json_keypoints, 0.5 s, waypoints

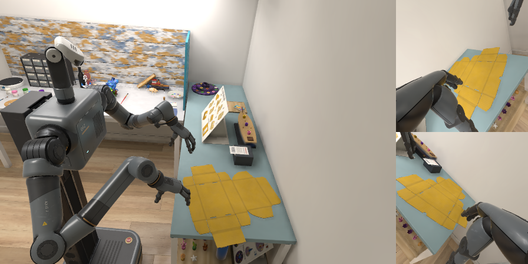R 488 -166 1080, 0 0 -100, 96 26 0, 96, tips 17 -13 122, 29 106 123, 6 107 125, -18 107 121. L 486 176 1077, -1 0 -100, -97 25 1, 96, tips 17 13 122, 29 -106 123, 6 -107 125, -18 -107 121. Base. Camera 576 -792 1838, -1 83 -56, 100 5 7
{"right": {"points": [487.7, -165.7, 1199.5, 431.8, -180.8, 1079.4, 543.7, -150.2, 1079.6], "thumb": [16.9, -12.8, 121.9], "index": [29.1, 106.0, 123.5], "middle": [5.6, 107.1, 124.6], "ring": [-18.0, 106.9, 121.0]}, "left": {"points": [487.4, 176.4, 1197.1, 429.6, 190.8, 1077.9, 541.8, 161.4, 1076.4], "thumb": [16.9, 12.7, 121.9], "index": [29.1, -106.0, 123.5], "middle": [5.6, -107.0, 124.6], "ring": [-18.0, -107.0, 121.0]}, "base": [0.0, 0.0, 0.000]}

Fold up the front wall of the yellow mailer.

{"right": {"points": [675.2, -153.8, 1130.7, 613.7, -169.8, 1013.5, 725.7, -140.1, 1008.1], "thumb": [16.8, -12.7, 121.9], "index": [29.1, 105.9, 123.5], "middle": [5.6, 107.0, 124.6], "ring": [-18.0, 106.8, 121.1]}, "left": {"points": [619.2, 231.7, 1110.5, 555.1, 214.8, 994.9, 667.4, 242.6, 986.7]}, "base": [-0.1, 0.0, 0.000]}
